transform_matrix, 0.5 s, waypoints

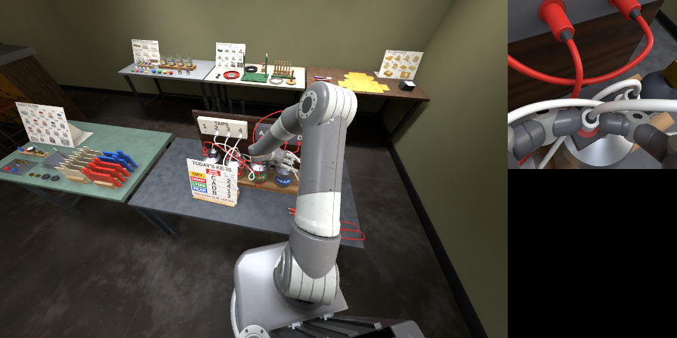R 648 -158 1006, 39 -62 -68, -80 -59 9, 11, tips 0 -20 158, 30 110 169, 0 14 159, -30 108 169. Base. Camera 16 142 1728, 62 -12 -77, -19 -98 0
matrix: 0.458 -0.799 0.389 0.648 -0.508 -0.595 -0.623 -0.158 0.729 0.088 -0.679 1.006; gripper: 0.011; thumb: 0.000 -0.020 0.158; index: 0.030 0.110 0.169; middle: 0.000 0.014 0.159; ring: -0.030 0.108 0.169
base: 0.000 0.000 0.000

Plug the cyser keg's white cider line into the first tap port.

matrix: 0.450 -0.805 0.386 0.647 -0.505 -0.586 -0.634 -0.159 0.737 0.090 -0.670 1.042; gripper: 0.000; thumb: 0.000 -0.005 0.150; index: 0.030 0.100 0.174; middle: 0.000 -0.007 0.146; ring: -0.030 0.096 0.176
base: 0.000 0.000 0.001
